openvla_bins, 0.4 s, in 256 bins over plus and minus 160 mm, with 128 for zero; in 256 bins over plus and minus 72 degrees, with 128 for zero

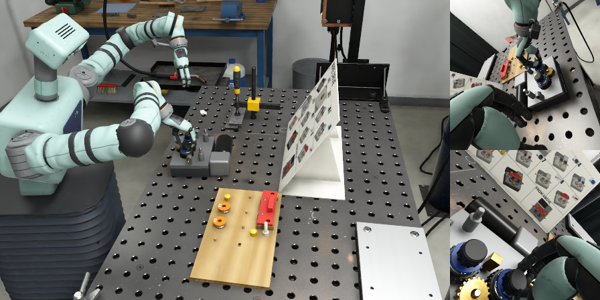R -126 -16 1337, 6 83 55, 96 12 -27, 13, tips 6 26 103, 17 54 105, 3 50 104. L -149 -243 1498, 5 83 55, -37 -50 78, 35, tips 13 -16 104, 18 -63 105, 3 -63 105. Camera 814, -5 -83 -55

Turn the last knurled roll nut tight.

128 127 128 128 128 128 59 124 121 129 128 133 129 128 132 129 128 128 128 128 128 128 110 128 128 128 128 128 128 128 128 128
